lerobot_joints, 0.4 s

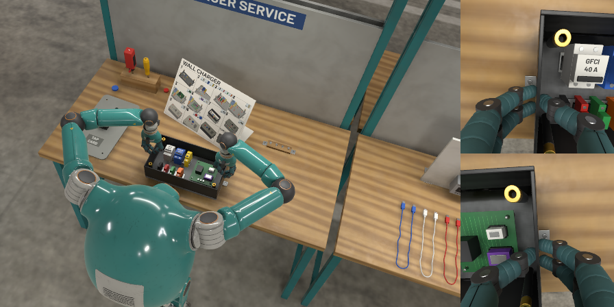R joints 76 58 -63 109 -95 90 -23, 432 -171 84, 0 1 -100, 0 -100 -1, 0, tips 0 -8 145, 12 8 146, -12 8 146. L joints 76 57 -63 109 -96 91 -23, 430 165 83, 0 -1 -100, -1 -100 1, 0, tips 0 9 144, 12 -7 147, -12 -7 147. Torso joints 480. Base. Camera -616 -405 1737, 57 12 -81, 31 -95 8
{"right_j1.pos": 76.4, "right_j2.pos": 57.7, "right_j3.pos": -63.3, "right_j4.pos": 109.0, "right_j5.pos": -95.2, "right_j6.pos": 90.4, "right_j7.pos": -23.4, "right_grip.pos": 0, "right_thumb_x.pos": 0.0, "right_thumb_y.pos": -7.8, "right_thumb_z.pos": 144.7, "right_index_x.pos": 11.5, "right_index_y.pos": 8.0, "right_index_z.pos": 146.2, "right_middle_x.pos": -11.5, "right_middle_y.pos": 8.0, "right_middle_z.pos": 146.5, "left_j1.pos": 76.3, "left_j2.pos": 56.8, "left_j3.pos": -63.3, "left_j4.pos": 109.0, "left_j5.pos": -95.6, "left_j6.pos": 90.7, "left_j7.pos": -23.1, "left_grip.pos": 0, "left_thumb_x.pos": 0.0, "left_thumb_y.pos": 8.7, "left_thumb_z.pos": 144.5, "left_index_x.pos": 11.5, "left_index_y.pos": -7.2, "left_index_z.pos": 146.8, "left_middle_x.pos": -11.5, "left_middle_y.pos": -7.0, "left_middle_z.pos": 146.6, "t1.pos": 480.3, "forward.pos": 0.0, "left.pos": 0.0, "turn_left.pos": 0.0}

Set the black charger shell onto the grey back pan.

{"right_j1.pos": 76.2, "right_j2.pos": 57.9, "right_j3.pos": -63.2, "right_j4.pos": 109.3, "right_j5.pos": -95.2, "right_j6.pos": 90.1, "right_j7.pos": -23.4, "right_grip.pos": 13, "right_thumb_x.pos": 0.0, "right_thumb_y.pos": -19.5, "right_thumb_z.pos": 144.9, "right_index_x.pos": 11.5, "right_index_y.pos": 19.9, "right_index_z.pos": 146.3, "right_middle_x.pos": -11.5, "right_middle_y.pos": 19.9, "right_middle_z.pos": 146.7, "left_j1.pos": 76.3, "left_j2.pos": 56.8, "left_j3.pos": -63.2, "left_j4.pos": 109.0, "left_j5.pos": -95.5, "left_j6.pos": 90.5, "left_j7.pos": -23.2, "left_grip.pos": 13, "left_thumb_x.pos": 0.0, "left_thumb_y.pos": 20.5, "left_thumb_z.pos": 144.7, "left_index_x.pos": 11.5, "left_index_y.pos": -20.1, "left_index_z.pos": 146.0, "left_middle_x.pos": -11.5, "left_middle_y.pos": -20.0, "left_middle_z.pos": 145.8, "t1.pos": 480.1, "forward.pos": 0.0, "left.pos": -0.1, "turn_left.pos": 0.0}
